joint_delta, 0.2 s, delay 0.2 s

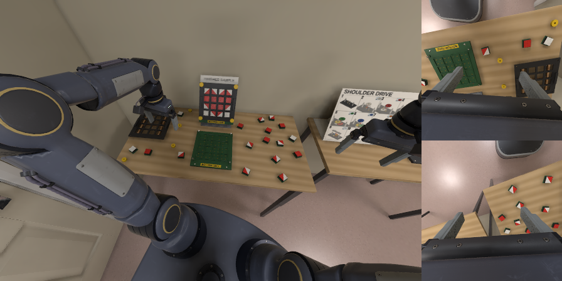R joints -2 10 -4 85 -19 85 0, 427 -315 1157, 0 0 -100, 0 100 0, 110. L joints 8 2 -8 100 -20 73 -10, 366 371 1093, 0 0 -100, 0 100 0, 110. Torso joints 541. Base. Camera 38 27 1546, 56 22 -80, 37 -93 0

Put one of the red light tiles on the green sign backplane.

R500500500502500499501500 L500500500500500500499500 B545498592
